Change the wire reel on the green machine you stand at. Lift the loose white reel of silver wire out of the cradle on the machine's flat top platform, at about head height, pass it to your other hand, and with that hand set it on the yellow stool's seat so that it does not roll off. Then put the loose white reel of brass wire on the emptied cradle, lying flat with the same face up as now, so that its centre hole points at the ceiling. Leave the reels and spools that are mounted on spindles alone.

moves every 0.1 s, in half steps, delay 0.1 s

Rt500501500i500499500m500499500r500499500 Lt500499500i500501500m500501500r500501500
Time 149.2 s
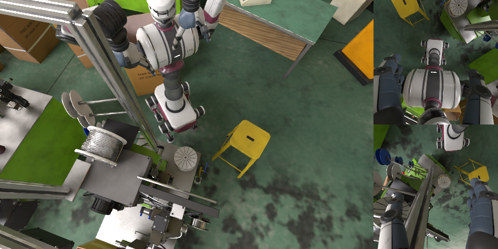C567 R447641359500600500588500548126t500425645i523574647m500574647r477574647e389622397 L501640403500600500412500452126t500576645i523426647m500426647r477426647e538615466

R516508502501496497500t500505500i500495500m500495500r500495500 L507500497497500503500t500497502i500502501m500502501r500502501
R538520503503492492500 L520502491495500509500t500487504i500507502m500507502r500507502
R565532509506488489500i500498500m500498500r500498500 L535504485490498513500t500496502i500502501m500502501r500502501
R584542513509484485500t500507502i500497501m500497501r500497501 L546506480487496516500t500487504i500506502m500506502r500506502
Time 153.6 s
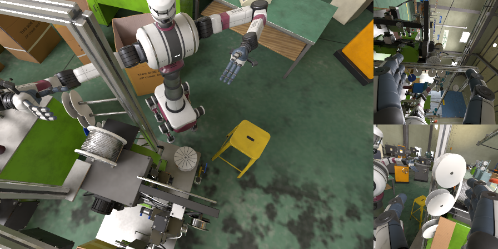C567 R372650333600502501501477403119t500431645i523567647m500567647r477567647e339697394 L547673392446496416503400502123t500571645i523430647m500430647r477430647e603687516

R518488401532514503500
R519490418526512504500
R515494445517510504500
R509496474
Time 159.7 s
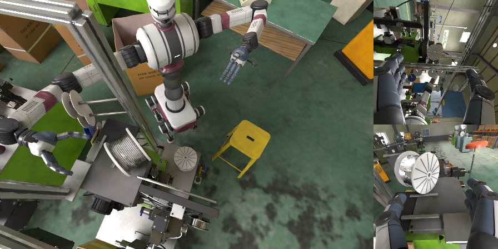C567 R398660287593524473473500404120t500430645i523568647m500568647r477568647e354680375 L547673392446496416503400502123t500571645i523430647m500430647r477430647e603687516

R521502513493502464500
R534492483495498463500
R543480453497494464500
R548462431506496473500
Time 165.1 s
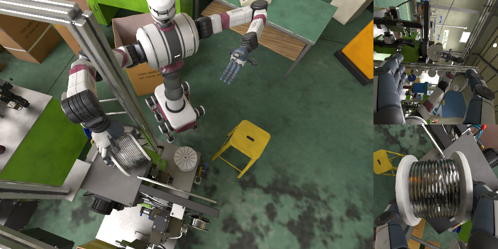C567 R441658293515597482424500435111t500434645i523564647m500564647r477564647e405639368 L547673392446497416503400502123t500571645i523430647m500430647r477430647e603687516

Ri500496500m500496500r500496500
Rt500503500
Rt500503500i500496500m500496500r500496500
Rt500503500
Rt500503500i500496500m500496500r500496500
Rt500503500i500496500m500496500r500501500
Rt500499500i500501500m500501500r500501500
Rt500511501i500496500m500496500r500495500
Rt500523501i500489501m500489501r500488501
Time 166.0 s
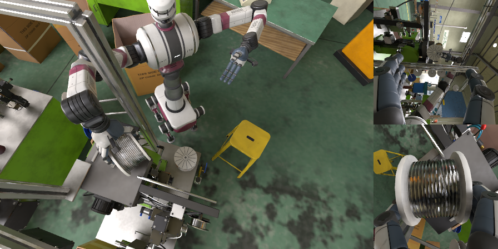C567 R441658293515597482424500435100t500440645i523557647m500558647r477558647e405639368 L547673392446497416503400502123t500571645i523430647m500430647r477430647e603687516

Rt500533499i500483501m500483501r500483501
R500500500
Rt500532498i500481500m500481500r500481500
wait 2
Rr500482501
R500498500499504498500
R502494499500512496500
R501490497499522492500
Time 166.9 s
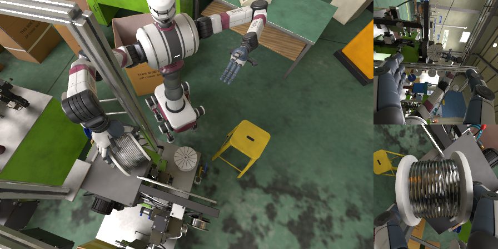C567 R441658293515597482423500436096t500442645i523556647m500556647r477556647e404639369 L547673392446496416503400502123t500571645i523430647m500430647r477430647e603687516

R501486497500528489500
R499482498500532485500
R500480500498534486500
R502478504497532484500e482496508
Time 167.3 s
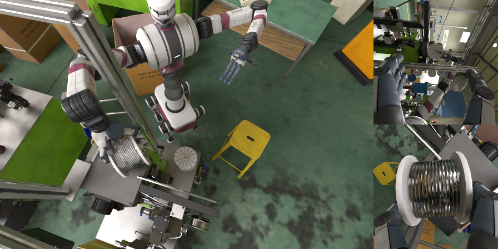C567 R442658292517596478413505451096t500442645i523556647m500556647r477556647e403638370 L547673392446497416503400502123t500571645i523430647m500430647r477430647e603687516

R502476506497532484500e478498510
R501476506496532482500
R501476506496532482500
R501478506495532483500
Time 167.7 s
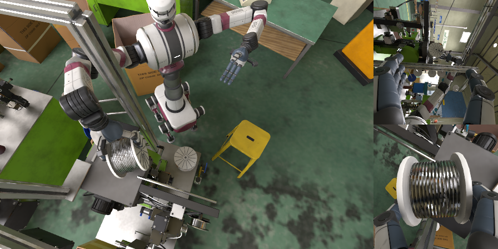C567 R442657291521594473405514473096t500442645i523556647m500556647r477557647e398637371 L547673391446497416503400502123t500571645i523430647m500430647r477430647e603687516

R500480504495532483500
R501470506496530482500
R501468506496528480500
R502474506496528480500
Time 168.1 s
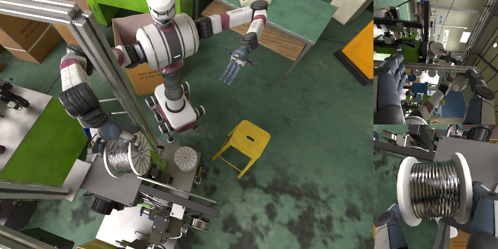C567 R442655290525591466403525495096t500442645i523556647m500556647r477557647e394636374 L547673391446497416503400502123t500571645i523430647m500430647r477430647e603687516

R503484503497526477500
R505484502497522477500
R505484502496518482500
R502482506496512486500
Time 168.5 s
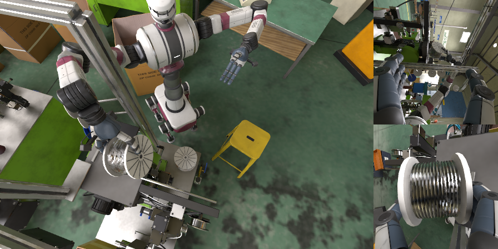C567 R443654289531586460409539513096t500443645i523557647m500557647r477558647e389636376 L547673391446497416503400502123t500571645i523430647m500430647r477430647e603687516

R501484508497506493500
hold
R499484507
Re495506498
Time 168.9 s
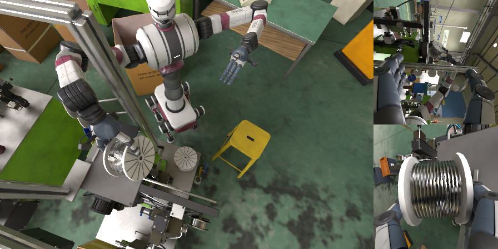C567 R444653289532585457412543519096t500444645i523557646m500558646r477558647e388636377 L547673392446497416503400502123t500571645i523430647m500430647r477430647e603687516

R500484509497500497500
hold
hold
hold
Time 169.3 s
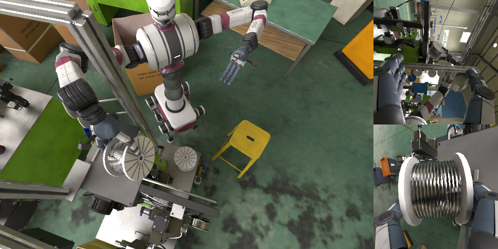C567 R444653289533584457412544519096t500444645i523558646m500558646r477558647e387637376 L547673391446497416503400502123t500571645i523430647m500430647r477430647e603687516

hold
R500484509
R498482512
hold
hold
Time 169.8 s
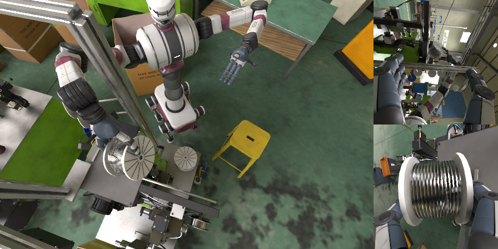C567 R444653289533584457412543518096t500444645i523558646m500558646r477558647e387637377 L547673391446497416503400502123t500571645i523430647m500430647r477430647e603687516

hold
hold
R495468509496498491500
R491450508497494484500
R484434509499492477500
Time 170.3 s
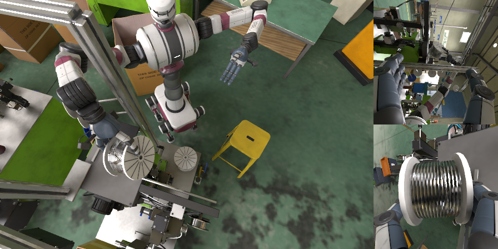C567 R444652289534584457413545518096t500444645i523558646m500558646r477559647e387637377 L547673391446497416503400502123t500571645i523430647m500430647r477430647e603687516

R482426508498490470500
R474420509498488466500
R464414513497486462500
R452416521498486460500t500529498i500480501m500480501r500479501
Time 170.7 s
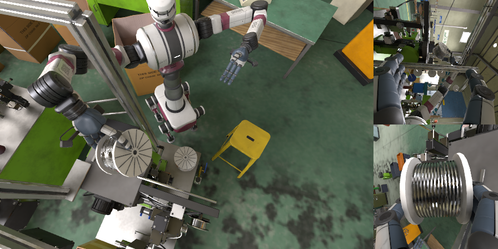C567 R441639290552576461421560512096t500445646i523559646m500559646r477560646e386638376 L547673392446497416503400502123t500571645i523430647m500430647r477430647e603687516

R447422528497486458500
R443432534499486459500
R442436538499484459500
R440442543499484459500
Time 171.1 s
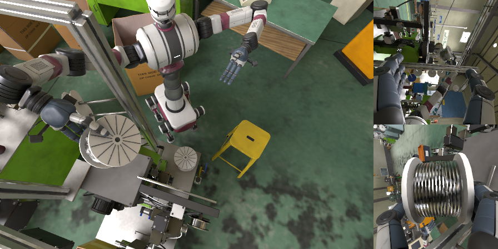C567 R431625294574559467440580505096t500447646i523561646m500561646r477562646e382641375 L547673392446497416503400502123t500571645i523430647m500430647r477430647e603687516

R436448549499484459500
R433452556499484459500
R432452558501484458500
R432454560501482458500
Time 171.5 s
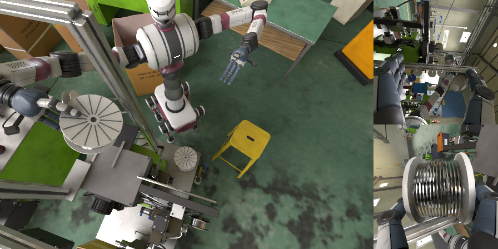C567 R418616303590537477462593501096t500449646i523562646m500563645r477564645e373646377 L547673392446497416503400502123t500571645i523430647m500430647r477430647e603687516

R436456563502480460500
R442460573502474464500
R452462584501470467500
R468468592501466473500e464540507
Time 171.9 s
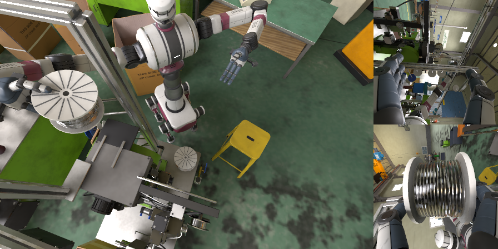C567 R404608315599513491487599500096t500450646i523563645m500564645r477564645e364651379 L547673392446497416503400502123t500571645i523430647m500430647r477430647e603687516

R487474600502462480500e467542505
R507484602500458485500e469542509
R525492603500458489500e469546505
R544500601501460493500e470552502
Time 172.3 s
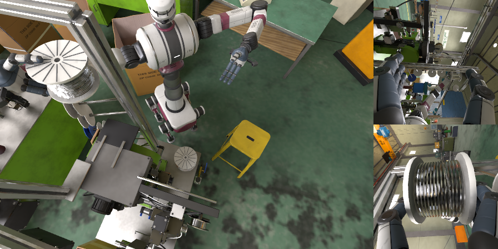C567 R399604335599501517499600499096t500450646i523563645m500564645r477565645e357659381 L547673392446497416503400502123t500571645i523430647m500430647r477430647e603687516

R558510597503462497500
R571518589502466499500
R583520581501472502500
R590524576499478503500
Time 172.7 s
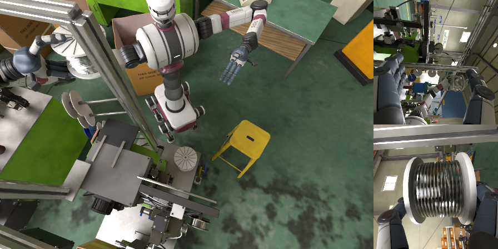C567 R409607356591501543500600498096t500450646i523563645m500564645r477565645e352668382 L547673392446497416503400502123t500571645i523430647m500430647r477430647e603687516

R592526576499484503500
R591528574499490503500e493526499
R588528573499494503500e496524495
R592532565501498502500
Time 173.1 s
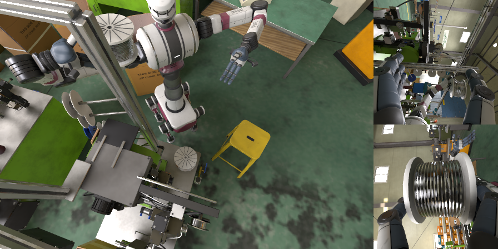C567 R427614372584507553495600494096t500450646i523564645m500564645r477565645e350672382 L547673392446497416503400502123t500571645i523430647m500430647r477430647e603687516

R595534557502504499500
R598542540504512498500
R598550520506518498500
R598556499505524496500
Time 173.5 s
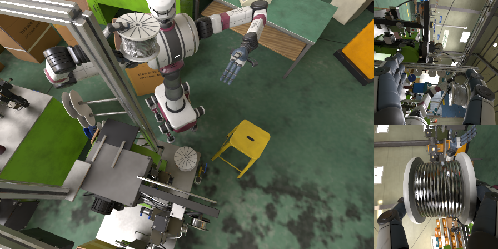C567 R446622385585511551492599492096t500450646i523563645m500564645r477565645e349674382 L547673392446497416503400502123t500571645i523430647m500430647r477430647e603687516

R597560482505528496500
R595560472507528495500
R594560470505526496500
R593558468504526494500
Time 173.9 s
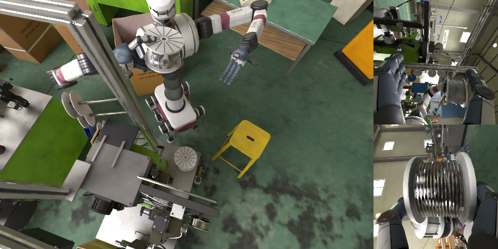C567 R467636383593511536491599494096t500450646i523564645m500564645r477565645e350674381 L547673392446497416503400502123t500571645i523430647m500430647r477430647e603687516

R593558468504526494500
R593558468504524494500
R593558468501522493500
R593558468500520491500
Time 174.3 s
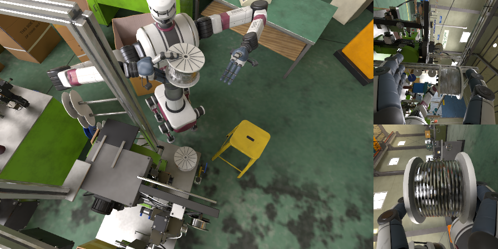C567 R484647377597510522490599496096t500450646i523564645m500564645r477565645e356669377 L547673392446497416503400502123t500571645i523430647m500430647r477430647e603687516

R593556468500520491500
R594554470502520490500
R591550473500518489500
R580540478498516490500
